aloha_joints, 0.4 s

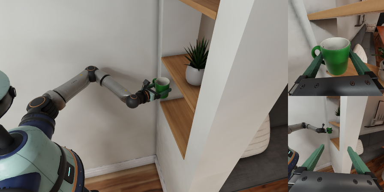R joints 32 57 18 90 -55 90 -37, 436 -342 342, 40 90 -16, 90 -42 -11, 80. L joints 95 50 -104 104 10 -85 -81, 625 351 225, 83 53 -17, 54 -84 0, 78. Torso joints 434. Camera 384 -363 800, 14 75 -65, 98 -21 -4
[1.658, 0.871, -1.808, 1.818, 0.175, -1.478, -1.406, 0.98, 0.562, 0.998, 0.311, 1.566, -0.964, 1.574, -0.639, 1.00, 0.434]

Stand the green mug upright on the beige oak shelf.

[1.475, 0.752, -1.846, 1.499, 0.021, -1.236, -1.261, 0.69, 0.560, 0.999, 0.314, 1.567, -0.963, 1.575, -0.639, 1.00, 0.434]
